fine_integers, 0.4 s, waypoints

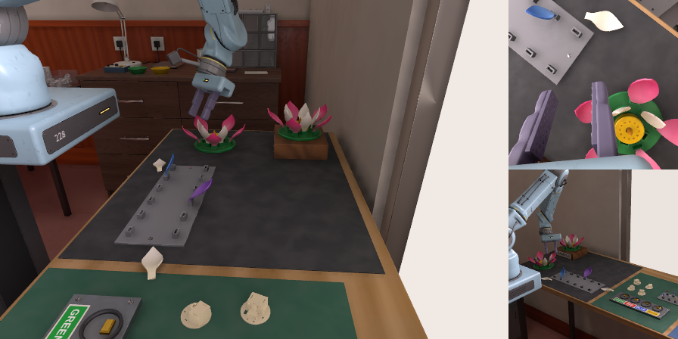R 419 105 116, -35 -43 -83, -75 66 -2, 36. Camera 609 -618 324, -6 90 -44, 100 7 0
41867,10469,11642,10603,-23700,3483,3598

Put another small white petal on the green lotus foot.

42207,4461,11638,6115,-27246,1352,3598
